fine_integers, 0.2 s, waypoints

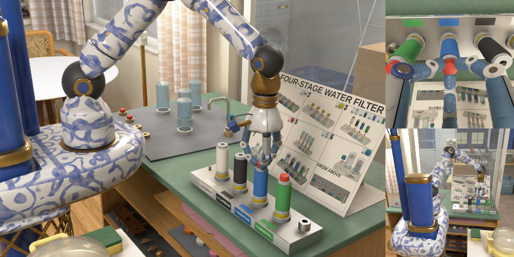R 352 -377 153, 1 1 -100, 52 85 1, 15, tips 0 -15 145, 14 8 145, -13 8 145. Base. Camera -338 -1121 659, 51 77 -38, 83 -55 -1
35210,-37744,15324,8518,30165,129,1472,0,-1524,14486,1375,816,14517,-1268,774,14515,0,0,0

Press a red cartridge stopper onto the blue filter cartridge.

35259,-37649,14907,8524,30225,205,30,0,70,13686,-760,-457,13195,811,-376,13204,1,-20,0
